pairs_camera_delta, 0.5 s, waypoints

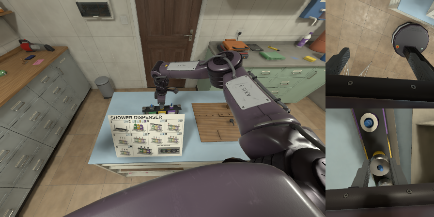R -7 -25 763, 0 61 79, -4 79 -61, 35. L -542 151 256, 0 62 79, 95 -24 18, 110. Base. Head -17 52. Camera 753, 0 -61 -79

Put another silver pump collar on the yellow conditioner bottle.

R: position x=+1 y=-2 z=+3 rotation rx=-0.1 ry=-12.0 rz=-15.4 grip=-35 | L: position x=-1 y=+0 z=+1 rotation rx=+0.0 ry=+0.0 rz=+0.1 | base forward=+0 left=+0 turn_left=+0.0 | head pan=+0.2 tilt=+0.0
